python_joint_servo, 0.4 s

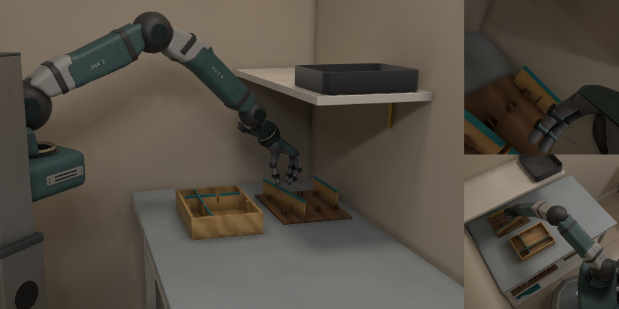R joints 33 57 77 9 7, 663 -363 886, 5 6 -100, 78 -62 0, 16, tips 15 31 124, 24 62 125, 6 62 125. Torso joints 673. Base. Camera -907 -1031 1350, 86 46 -22, 47 -88 0
arm.servo_j([0.569, 0.994, 1.338, 0.161, 0.126])
arm.gripper.move(0.016)
arm.move_thumb(0.015, 0.031, 0.124)
arm.move_index(0.024, 0.062, 0.125)
arm.move_middle(0.006, 0.062, 0.125)
torso.move(0.673)
base.move(0.000, 0.000, 0.000)

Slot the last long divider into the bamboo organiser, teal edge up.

arm.servo_j([0.567, 1.049, 1.324, 0.120, 0.134])
arm.gripper.move(0.017)
arm.move_index(0.024, 0.062, 0.126)
